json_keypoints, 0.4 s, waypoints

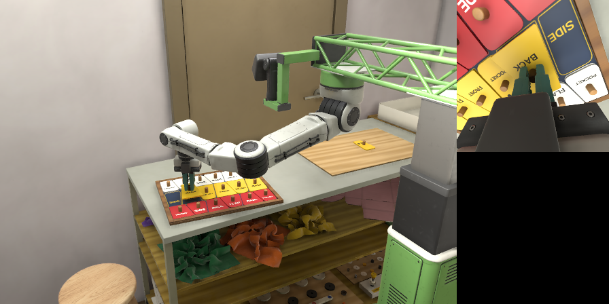R 601 462 51, -1 0 -100, 52 85 0, 12. Base. Camera -678 875 762, 84 -38 -39, -42 -91 -3
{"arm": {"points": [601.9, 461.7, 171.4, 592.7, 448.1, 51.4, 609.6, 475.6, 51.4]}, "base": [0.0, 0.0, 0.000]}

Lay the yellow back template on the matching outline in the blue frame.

{"arm": {"points": [600.9, 464.4, 157.4, 594.9, 455.9, 37.4, 605.5, 473.0, 37.4]}, "base": [0.3, -0.7, 0.000]}
